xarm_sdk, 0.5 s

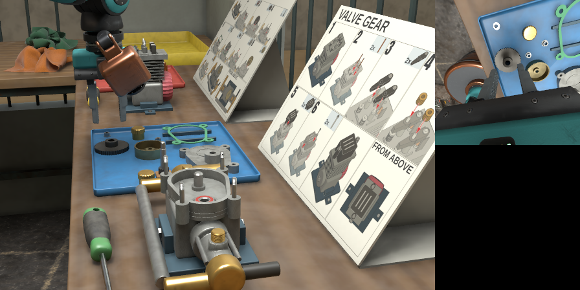R 393 396 72, 0 0 -100, 100 3 0, 38. Camera 395 -604 373, 19 92 -35, 98 -20 0
arm.set_servo_cartesian([392.6, 396.3, 71.5, 179.9, 0.2, 91.9])
arm.set_gripper_position(294)

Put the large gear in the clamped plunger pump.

arm.set_servo_cartesian([393.2, 396.1, 36.3, 179.9, 0.1, 91.9])
